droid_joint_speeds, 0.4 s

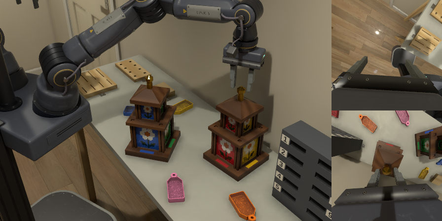R joints 29 50 -89 50 55 94 87, 313 -705 289, -1 0 -100, -12 99 0, 40. L joints 6 8 -10 94 -19 74 -12, 401 382 334, 0 0 -100, 0 -100 0, 110. Torso joints 582. Base. Camera -635 -1119 885, 67 49 -56, 57 -82 -4

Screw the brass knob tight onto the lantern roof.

[-0.29, -0.29, -0.29, 0.45, -0.23, 0.04, -0.35, 0.46, 0.00, 0.00, 0.00, -0.01, 0.00, 0.01, 0.00, 0.00, -0.003, 0.000, 0.000, 0.000]
